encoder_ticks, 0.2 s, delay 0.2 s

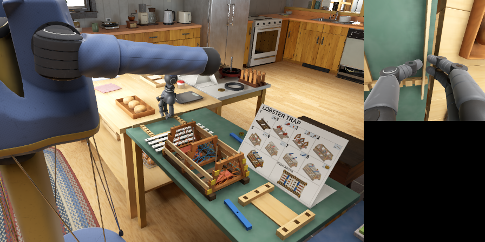R joints 81 -8 -105 82 -63 -5 78, 624 357 819, -5 21 -98, -19 96 22, 9, tips 0 -16 177, 15 15 178, -15 15 178. Torso joints 773. Camera 96 -1127 1575, 35 82 -45, 92 -39 1
2975,1958,849,2986,1330,1996,2940,9,0,-16,177,15,15,178,-15,15,178,773

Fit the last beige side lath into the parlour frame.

2975,1958,849,2986,1331,1995,2940,0,0,-11,177,15,10,178,-15,9,178,773
